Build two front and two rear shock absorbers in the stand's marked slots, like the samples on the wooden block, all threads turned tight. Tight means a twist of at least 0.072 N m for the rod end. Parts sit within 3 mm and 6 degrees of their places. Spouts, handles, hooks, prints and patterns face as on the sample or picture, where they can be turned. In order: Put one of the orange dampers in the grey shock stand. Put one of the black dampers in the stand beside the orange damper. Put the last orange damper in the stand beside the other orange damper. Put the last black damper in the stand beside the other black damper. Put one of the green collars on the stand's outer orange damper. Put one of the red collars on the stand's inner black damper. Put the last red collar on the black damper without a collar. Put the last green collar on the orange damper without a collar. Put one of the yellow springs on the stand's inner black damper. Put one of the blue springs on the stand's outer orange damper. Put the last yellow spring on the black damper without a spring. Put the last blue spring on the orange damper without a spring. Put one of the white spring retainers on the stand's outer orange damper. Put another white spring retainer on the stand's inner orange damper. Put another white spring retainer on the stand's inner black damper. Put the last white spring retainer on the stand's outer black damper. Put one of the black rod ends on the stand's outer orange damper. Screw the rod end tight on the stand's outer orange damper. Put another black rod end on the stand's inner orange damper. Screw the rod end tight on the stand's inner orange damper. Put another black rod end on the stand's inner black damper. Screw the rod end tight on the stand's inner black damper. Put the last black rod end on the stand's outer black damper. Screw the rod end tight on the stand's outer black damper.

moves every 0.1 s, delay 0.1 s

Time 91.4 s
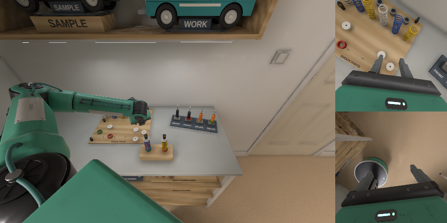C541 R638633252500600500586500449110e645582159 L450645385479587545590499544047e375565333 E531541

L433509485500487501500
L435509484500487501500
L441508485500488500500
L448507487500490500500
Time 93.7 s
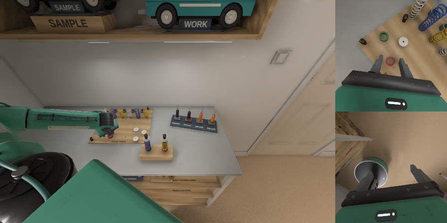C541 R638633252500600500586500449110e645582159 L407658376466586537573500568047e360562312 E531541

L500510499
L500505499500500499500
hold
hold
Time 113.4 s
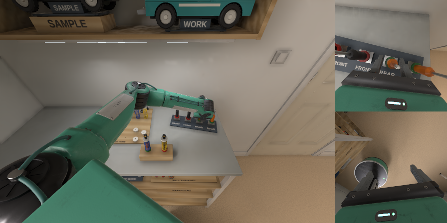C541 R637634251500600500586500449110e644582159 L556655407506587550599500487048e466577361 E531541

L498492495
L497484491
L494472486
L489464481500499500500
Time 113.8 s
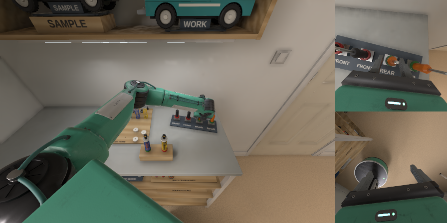C541 R637634251500600500586500449110e644582159 L555651404506586550599500487048e463574362 E531541

L478459482e474477505
L466462486499498500500e467475505
L451471496
L440483504500497500500
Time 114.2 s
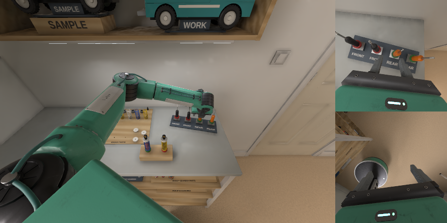C541 R637634251500600500586500449110e644582159 L545635398506587550599500489048e448564364 E531541

L434492512500496500500
L432500516500496500500
L433502518500497500500
L434503518499497500495e446498486
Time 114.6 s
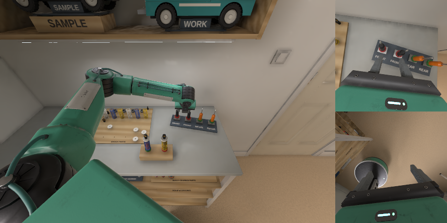C541 R638633251500600500586500449110e644582159 L518632403503586550600500494048e423563361 E531541

L433502519500497500500e448497483
L433502518500497500500e451496481
L433502518500497501500
L434502518500497501500
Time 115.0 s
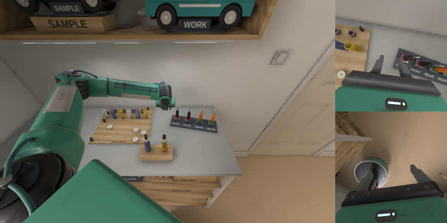C541 R638634251500600500586500449110e644582159 L490634411501587550600500498043e402562353 E531541

L439502516500497500500
L447502514500497500500
L459503511500497500500
L471505508
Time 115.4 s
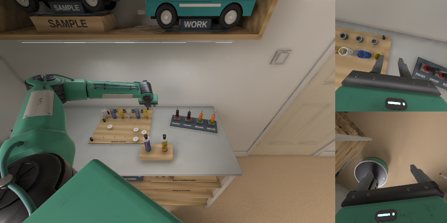C541 R638633252500600500586500449110e645582159 L466635418499587550600500502043e388563344 E531541

L484507504
L493507501
L498506499
hold
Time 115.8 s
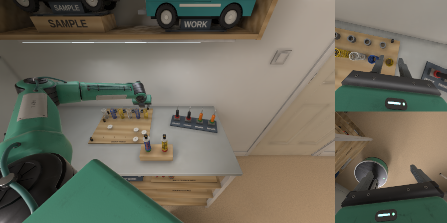C541 R638634252500600499586500449110e645582159 L460638419499587550600500503043e386563343 E531541

L500500499
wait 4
L501499499
hold
hold
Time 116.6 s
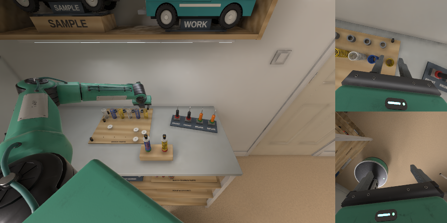C541 R638633252500600500586500449110e645582159 L461639419499587550600500503043e387564343 E531541

hold
L499506499
L499514499
L499524499
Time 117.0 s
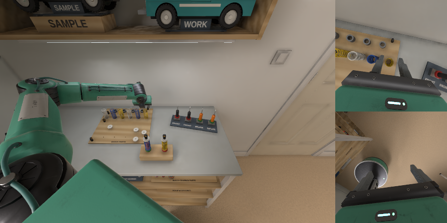C541 R638633252500600500586500449110e645582159 L460641419499587550600500503043e387564343 E531541

L500530499e510507507
L500528499e510505507
L500520499
L500512499
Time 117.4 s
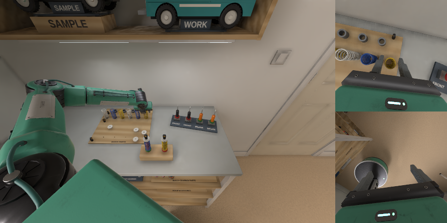C541 R638634252500600499586500449110e645582159 L460653419498587550600500503043e390567345 E531541

L500505499
hold
hold
L499499499500500500460
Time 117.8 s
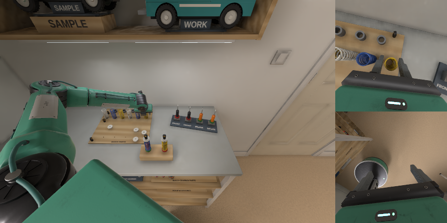C541 R638634252500600500586500449110e645582159 L461655419499587550600500503043e391567346 E531541

L499499499500500500460
L500499499500500500466
hold
hold
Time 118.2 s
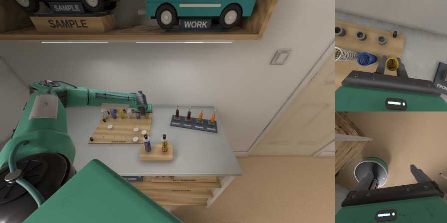C541 R638634252500600500586500449110e645582159 L460655419498587550600500503028e391567346 E531541

hold
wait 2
L500491500
L501481500
L505468499
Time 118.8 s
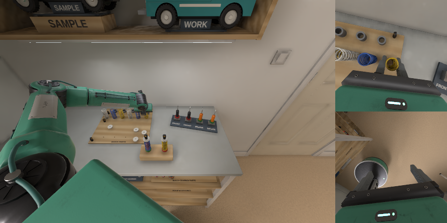C541 R638634252500600499586500449110e645582159 L461652419498587550600500503028e390566345 E531541

L512460497
L527457496500502500500
L543458495500503500500
L552461494500503500500e530488520
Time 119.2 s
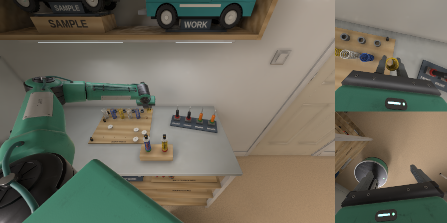C541 R638634252500600500586500449110e645582159 L472635418500587550600500501028e393563347 E531541

L556462493500503500500e536487521
L557465493500503500500e540486521
L559469492500503500500
L562475492501504500500
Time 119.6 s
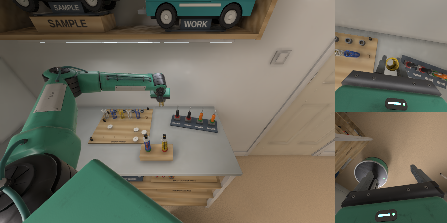C541 R638633252500600499586500449110e645582159 L496620416502587550600500496028e408556356 E531541

L564482492501504500500
L563490492500504500500
L560494492500504499500
L552496493500503499500e549498509
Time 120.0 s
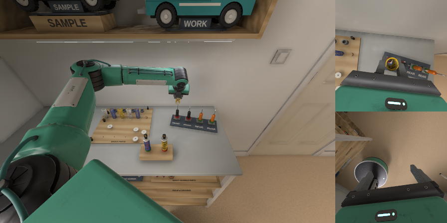C541 R638633251500600499586500449110e644582159 L522615413505587550600500491028e430555362 E531541

L542498495500503500500e540497505
L528503496
L516511497
L507516499
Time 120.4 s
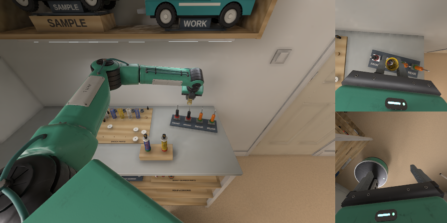C541 R637633251500600500586500449110e644581159 L536616411506587549599501488028e442555364 E531541

L500522500
L498520499
L498513499
L499507499
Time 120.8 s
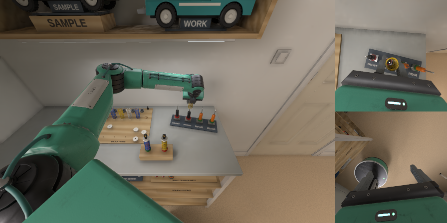C541 R638633251500600500586500449110e644581159 L537624411506587549599500488028e444559364 E531541

hold
L499500499
hold
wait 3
L498499500
